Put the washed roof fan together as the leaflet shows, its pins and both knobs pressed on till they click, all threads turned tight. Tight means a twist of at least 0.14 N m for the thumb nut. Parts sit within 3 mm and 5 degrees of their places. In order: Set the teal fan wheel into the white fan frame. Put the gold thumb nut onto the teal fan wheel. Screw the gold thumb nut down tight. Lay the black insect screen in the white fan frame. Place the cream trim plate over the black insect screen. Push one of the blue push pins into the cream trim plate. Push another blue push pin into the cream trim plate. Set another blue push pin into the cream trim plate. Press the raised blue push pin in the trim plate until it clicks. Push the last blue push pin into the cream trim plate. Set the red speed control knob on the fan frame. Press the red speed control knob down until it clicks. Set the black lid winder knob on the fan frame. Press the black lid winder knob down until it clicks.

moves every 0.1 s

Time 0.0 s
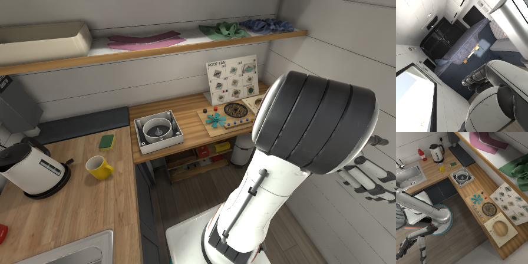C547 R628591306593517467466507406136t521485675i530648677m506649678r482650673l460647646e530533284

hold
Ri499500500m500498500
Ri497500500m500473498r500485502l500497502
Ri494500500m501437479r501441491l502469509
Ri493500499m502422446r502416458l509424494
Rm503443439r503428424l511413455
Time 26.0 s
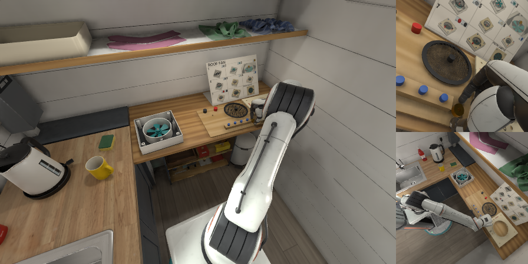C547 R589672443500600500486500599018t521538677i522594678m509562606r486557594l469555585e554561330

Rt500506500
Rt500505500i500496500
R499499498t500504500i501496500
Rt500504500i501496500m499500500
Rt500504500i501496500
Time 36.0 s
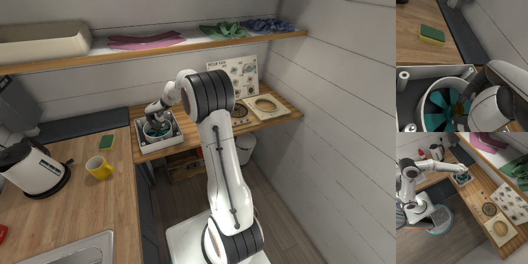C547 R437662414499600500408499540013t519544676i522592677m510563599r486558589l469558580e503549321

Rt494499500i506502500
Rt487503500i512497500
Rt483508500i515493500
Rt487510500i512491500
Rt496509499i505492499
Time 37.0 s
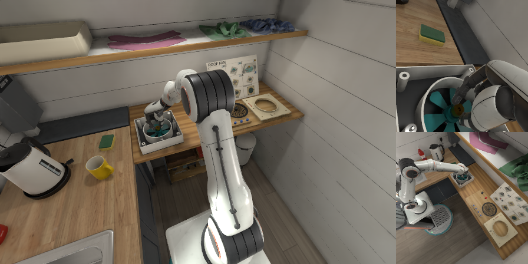C547 R437662414499600500408499540000t504553676i536583678m510563599r486558589l469558580e503549321

Rt511505498i495495497
Rt512505498i494496497
Rt513506498i493495497
Rt513506498i493494497
Rt511507498i493493498
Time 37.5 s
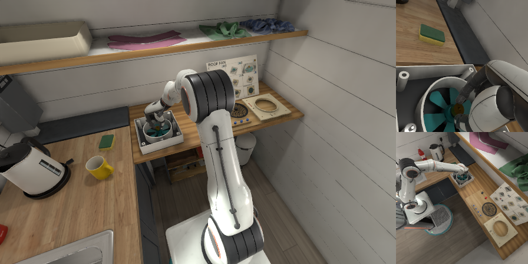C547 R437662414499600500408499540007t514548676i528588678m510563599r486558589l469558580e503549321

Rt509508498
Rt504500500i496500500
Rt502497499i499503499
Rt501496499i500504499
Rt497497499i504503499
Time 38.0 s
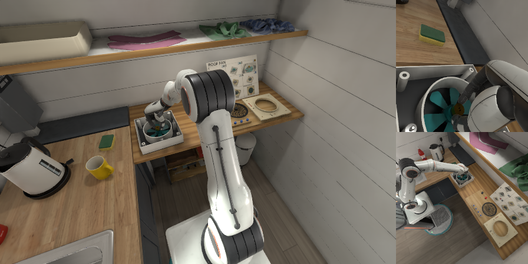C547 R437662414499600500408499540013t520544676i522592677m510563599r486558589l469558580e503549321

Rt490501500i510500500
Rt484506500i515495500
Rt485509500i515491500
Rt492509500i508491500
Rt500509500i500491500
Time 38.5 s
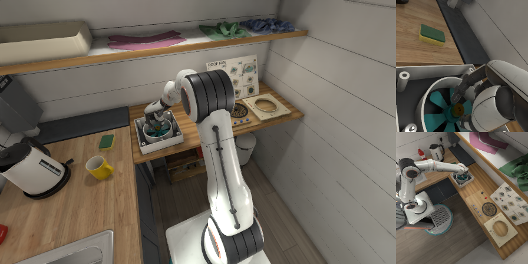C547 R437662414499600500408499540000t502552676i540584677m510563599r486558589l469558580e503549321

Rt506510499i495491498
Rt508509499i495492498
Rt508505500i496495499
Rt509504500i496496499
Rt510503499i495496498
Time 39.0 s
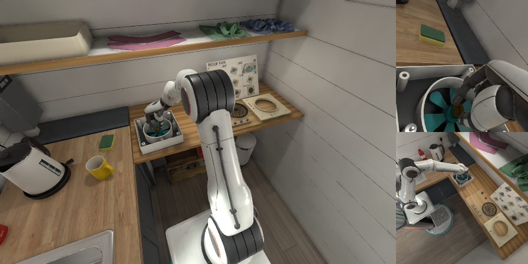C547 R437662414499600500408499540000t505553676i536583678m510563599r486558589l469558580e503549321

Rt511503498i494497497
Rt512504498i493496497
Rt512505498i492495498
Rt512507498i493494498
Rt511508498i494493498
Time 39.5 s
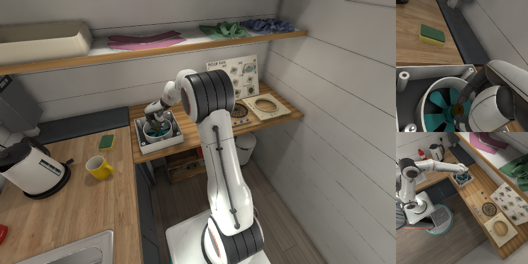C547 R437662414499600500408499540008t515546676i525588678m510563599r486558589l469558580e503549321

Rt509509497
Rt504499499i498502499
Rt502497499i500505499
Rt499497500i502504500
Rt492499500i507501500
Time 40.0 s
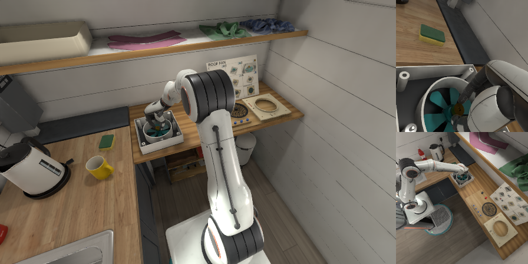C547 R437662414499600500408499540014t520543676i523593677m510563599r486558589l469558580e503549321

Rt486504500i514496500
Rt483508500i515492500
Rt489509500i511491500
Rt497509499i503492499
Rt505510499i497491498
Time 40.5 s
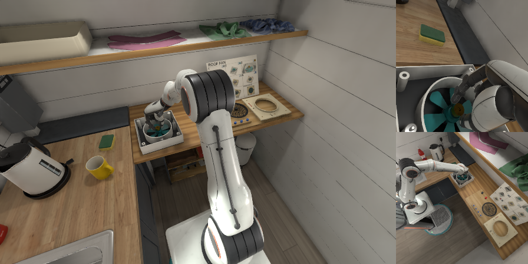C547 R437662414499600500408499540000t503553676i539583677m510563599r486558589l469558580e503549321

Rt508509499i495491498
Rt508506500i496494499
Rt508505500i496495499
R501500499t509505499i495496498
Rt511504499i494496498
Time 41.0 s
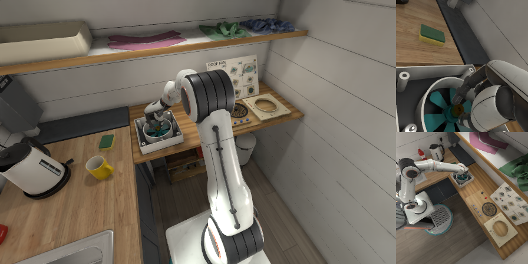C547 R437662414499600500408499540000t505552676i535584678m510563599r486558589l469558580e503549321

Rt512504498i493496497
Rt513505498i492495497
Rt514506498i493494497
Rt513508498i494493498
hold
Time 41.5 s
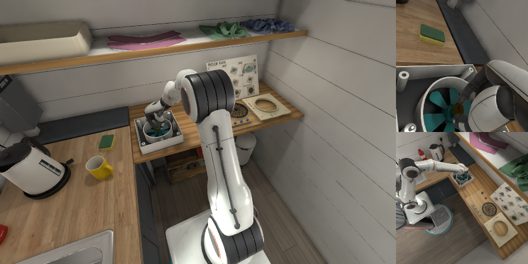C547 R437662414499600500408499540008t518547677i523590678m510563599r486558589l469558580e503549321

Rt504500499i497500499
Rt502496499i499503499
Rt500496499i500504499
Rt495498500i505502500
Rt488502500i511498500
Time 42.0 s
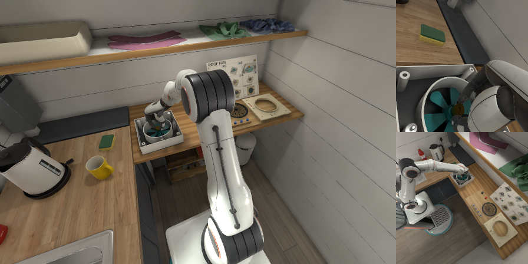C547 R437662414499600500408499540014t517543676i525593677m510563599r486558589l469558580e503549321

Rt484507500i516493500
Rt486509500i514491500
Rt493509500i506492500
Rt502509499i499492499
Rt507510499i494491498
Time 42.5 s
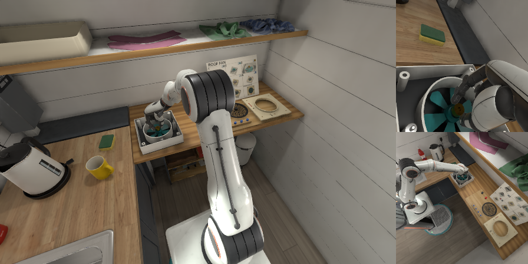C547 R437662414499600500408499540000t503554676i539582677m510563599r486558589l469558580e503549321

Rt508506500
Rt508505500i496495499
Rt509504499i496496498
Rt510504499i495496498
Rt511504498i494496497
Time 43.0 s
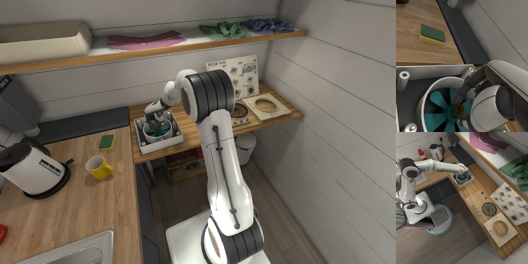C547 R437662414499600500408499540001t507551676i534585678m510563599r486558589l469558580e503549321

Rt511504498i493496498
Rt512505498i493495498
Rt512507498i494494498
Rt511508498i495493498
Rt506500500i496501500
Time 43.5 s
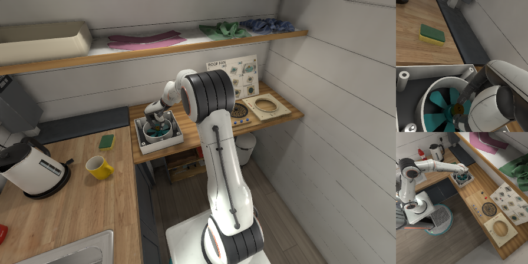C547 R437662414499600500408499540008t518546677i523589678m510563599r486558589l469558580e503549321

Rt503498499i498503499
Rt501496499i499504499
Rt498497499i503503499
Rt491500500i509500500
Rt485505500i514496500
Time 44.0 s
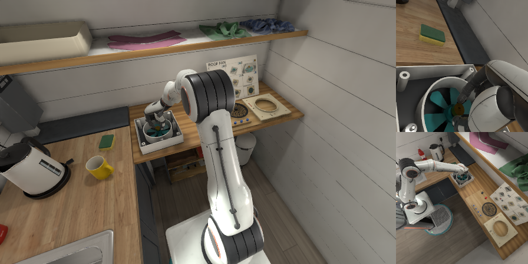C547 R437662414499600500408499540013t514543676i528593677m510563599r486558589l469558580e503549321

Rt484509500i515492500
Rt490509500i509491500
Rt499509500i502491500
Rt506509500i496491499
Rt508509499i495491498
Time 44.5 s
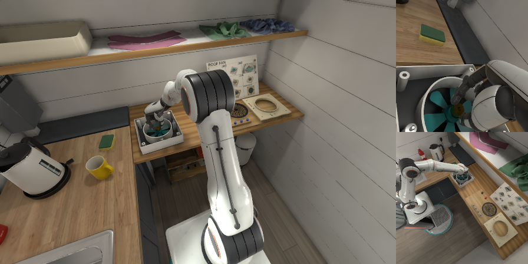C547 R437662414499600500408499540000t503554676i539581677m510563599r486558589l469558580e503549321

Rt508505499i496495498
Rt508504499i496495498
Rt509504499i495496498
Rt511504499i494496498
Rt512504499i493496498
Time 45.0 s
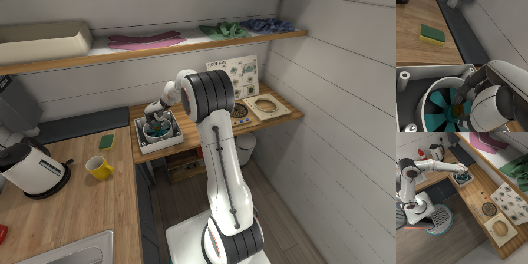C547 R437662414499600500408499540002t507551676i533585678m510563599r486558589l469558580e503549321

Rt513505498i492496497
Rt513506497i493494497
Rt512508497i494493497
Rt510509498
Rt504500500i497501500
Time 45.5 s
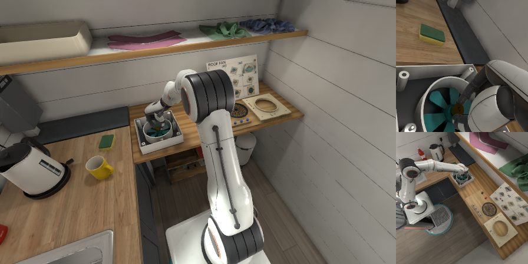C547 R437663414499600500408499540009t519546676i522590677m510563599r486558589l469558580e503549321

Rt502497500i499504500
R500499498t500497500i501504500
Rt494499500i506501500
Rt487503500i513497500
Rt483507500i516492500
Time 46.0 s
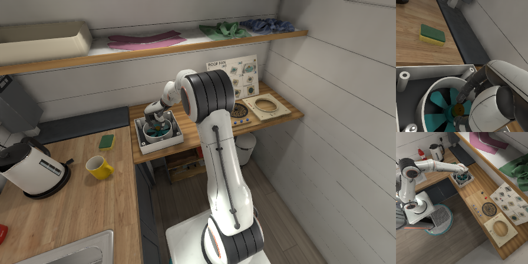C547 R437663414499600500408499540012t511545676i531592678m510563599r486558589l469558580e503549321

Rt487509499i512491499
Rt495509499i504492499
Rt504510499i498492499
Rt508509499i495491498
Rt509506500i496494499
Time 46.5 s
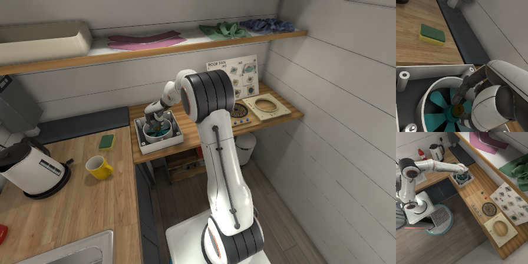C547 R437663414499600500408499540000t503554676i537581677m510563599r486558589l469558580e503549321

Ri496495499
Rt509505499i496496498
Rt510505499i495496498
Rt511504498i493496497
Rt512505498i492496498
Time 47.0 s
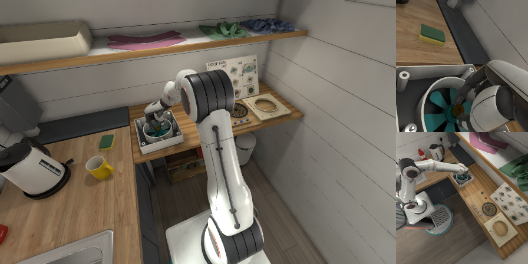C547 R437663414499600500408499540004t509549676i531586678m510563599r486558589l469558580e503549321

Rt513506497i493495497
R501499499t512507498i494494498
Ri496493498
Rt505500500i497501500
Rt503497500i499504500
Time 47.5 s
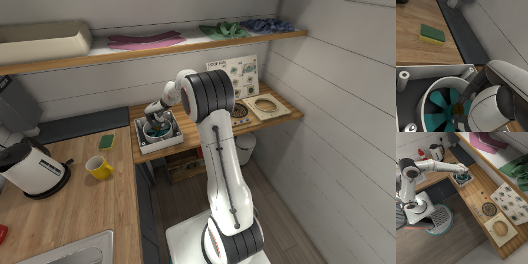C547 R437663414499600500408499540009t519546676i522590678m510563599r486558589l469558580e503549321

Rt502496499i500505499
Rt497497499i504503499
Rt489501500i510499500
Rt484506500i515494500
Rt484509500i514491500
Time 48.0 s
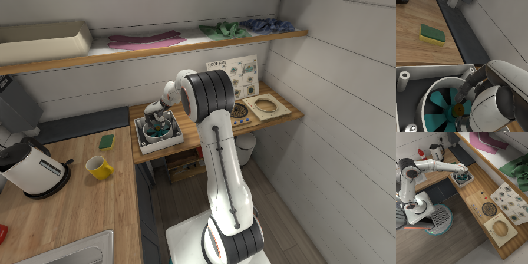C547 R437663414499600500408499540009t507546676i535589677m510563599r486558589l469558580e503549321

Rt492509500i508492500
Rt500509499i500492499
Rt507510499i495491498
Rt508509499i495491498
Rt508505500i496495499
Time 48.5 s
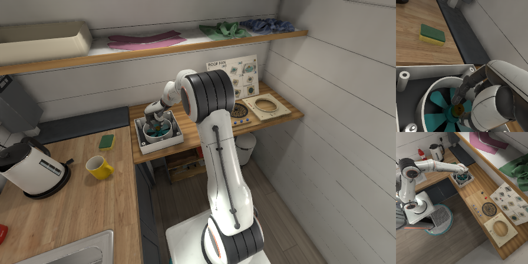C547 R437663414499600500408499540000t504554676i537581677m510563599r486558589l469558580e503549321

Rt508504500i496496499
Rt510504499i495497498
Rt511504499i494497498
Rt512504498i493497498
Rt513505498i493496498
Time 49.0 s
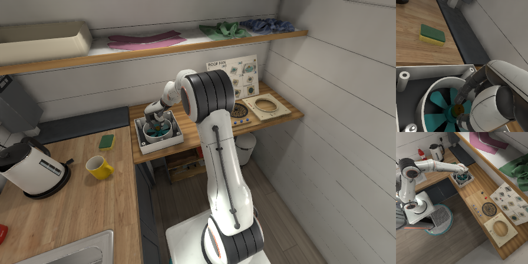C547 R437663414499600500408499540005t510549676i530587678m510563599r486558589l469558580e503549321

Rt513507497i493494497
Rt512508497i495493497
Ri496492498
Rt504499500i498502500
Rt502496500i499505500
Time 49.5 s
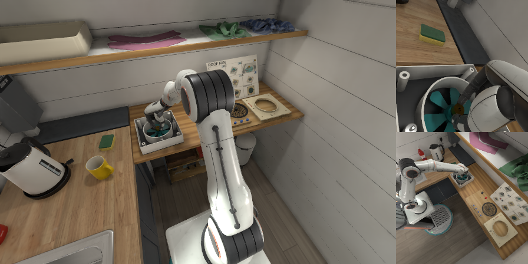C547 R437663414499600500408499540010t520545676i522590678m510563599r486558589l469558580e503549321

Rt499497500i502504500
Rt492499500i507501500
Rt485504500i513496500
Rt483508500i515492500
Rt489510500i511491500
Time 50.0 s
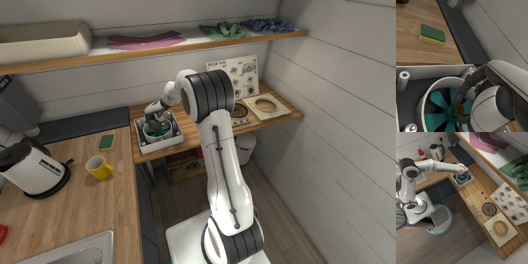C547 R437663414499600500408499540006t504548676i537588678m510563599r486558589l469558580e503549321

Rt497509499i503492499
Rt505510499i497491498
Rt508509499i495491498
Rt508506500i496494499
Rt508505499i496495498
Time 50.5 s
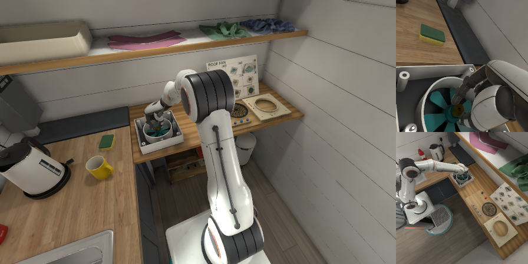C547 R437663414499600500408499540000t504553676i537582678m510563599r486558589l469558580e503549321

Rt509505499i495496498
Rt511504499i494496498
Rt512504498i493496497
Rt513505498i493496497
Rt514507497i493494497
